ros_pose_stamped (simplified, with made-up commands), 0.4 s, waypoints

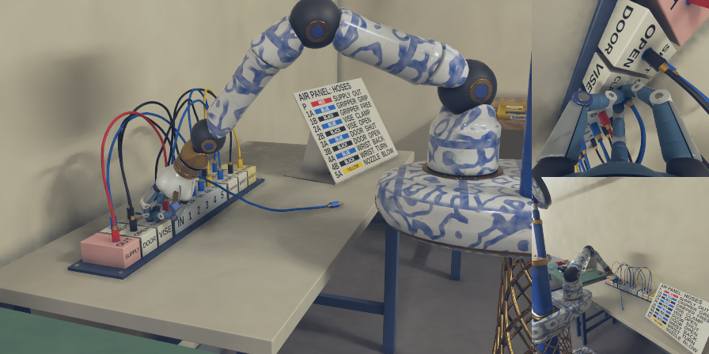R 728 85 71, 62 -12 -78, 78 -6 63, 1, tips 0 -2 139, 11 4 145, -12 3 145. Base. Camera 110 1279 530, 27 -92 -27, -96 -27 -3
pose: {position: {x: 0.7276, y: 0.0853, z: 0.0705}, orientation: {x: 0.699, y: 0.633, z: 0.202, w: 0.267}}
gripper: {position: 0.0010}
thumb: {thumb_x: 0.0000, thumb_y: -0.0016, thumb_z: 0.1393}
index: {index_x: 0.0107, index_y: 0.0042, index_z: 0.1445}
middle: {middle_x: -0.0120, middle_y: 0.0032, middle_z: 0.1449}
base: {forward: 0.0000, left: 0.0000, turn_left: 0.000}

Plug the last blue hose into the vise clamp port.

pose: {position: {x: 0.7075, y: 0.0886, z: 0.0915}, orientation: {x: 0.699, y: 0.634, z: 0.200, w: 0.264}}
gripper: {position: 0.0259}
thumb: {thumb_x: 0.0000, thumb_y: -0.0193, thumb_z: 0.1468}
index: {index_x: 0.0178, index_y: 0.0102, index_z: 0.1465}
middle: {middle_x: -0.0188, middle_y: 0.0114, middle_z: 0.1470}
